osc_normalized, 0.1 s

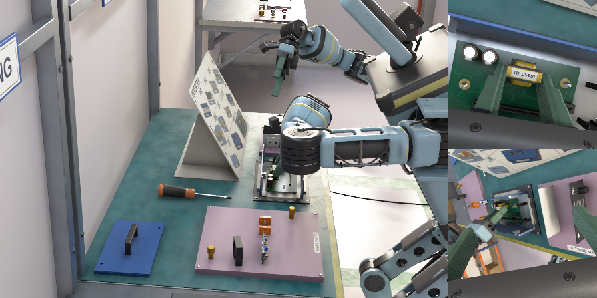R 461 -304 178, 24 72 -65, 0 -67 -74, 110. L 447 12 29, 42 0 -91, 1 -100 0, 35. Base. Camera 482 1750 877, 6 -91 -41, -100 -8 3

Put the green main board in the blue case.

[0.000, 0.000, 0.000, 0.000, 0.000, 0.000, -1.00, 0.000, 0.000, 0.000, 0.000, 0.000, 0.000, 0.08, 0.000, 0.000, 0.000]
